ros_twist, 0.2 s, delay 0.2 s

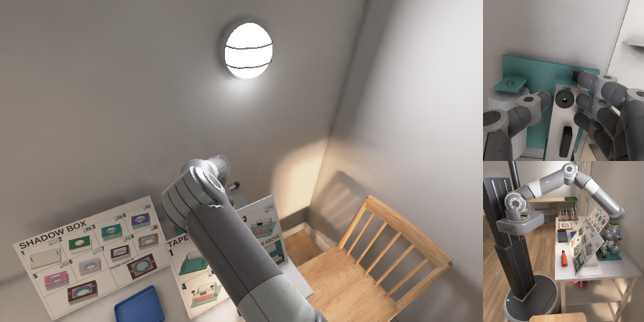R 660 235 95, 0 0 -100, -82 -57 0, 32, tips 0 -29 175, 30 26 178, 0 27 178, -30 26 178. Base. Camera 25 155 937, 77 -1 -64, -1 -100 0

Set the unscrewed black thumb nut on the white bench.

twist: {linear: {x: 0.000, y: 0.000, z: 0.000}, angular: {x: 0.00, y: 0.00, z: 0.00}}
gripper: {position: 0.024}
thumb: {thumb_x: 0.000, thumb_y: 0.000, thumb_z: -0.005}
index: {index_x: 0.000, index_y: 0.015, index_z: -0.002}
middle: {middle_x: 0.000, middle_y: 0.014, middle_z: -0.002}
ring: {ring_x: 0.000, ring_y: 0.015, ring_z: -0.002}
cmd_vel: {linear: {x: 0.000, y: 0.000}, angular: {z: 0.00}}
